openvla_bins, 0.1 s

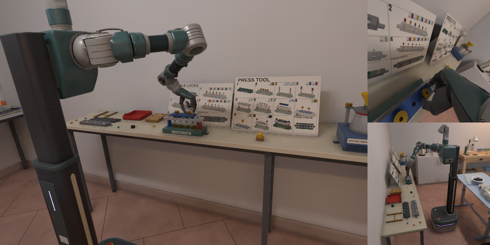R 30 -64 1235, 8 95 31, 100 -8 -3, 19, tips 15 23 124, 15 71 125, 6 43 74, -10 40 66, -21 39 60. Base. Camera 457, -8 -95 -31

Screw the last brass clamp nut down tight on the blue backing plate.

127 128 128 125 99 119 50 128 128 128 128 128 128 128 128 128 128 128 128 128 128 128 128 128 128
